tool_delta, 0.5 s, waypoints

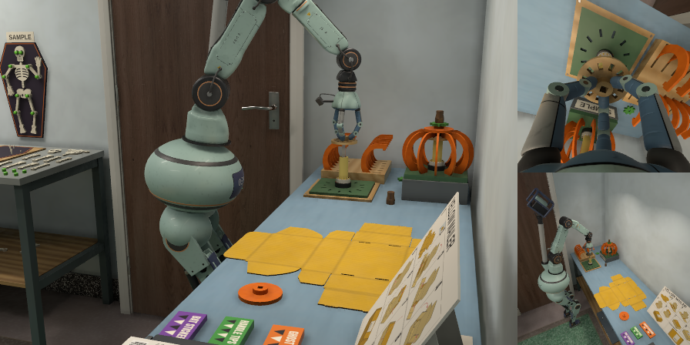R 284 335 1894, -3 100 -1, 47 3 88, 22, tips 0 -19 147, 17 10 147, -16 9 146. Base. Camera 1307, 0 24 97, 100 1 0

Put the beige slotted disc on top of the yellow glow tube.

R500500507500500500485t501512495i486488492m510494495 B500500500
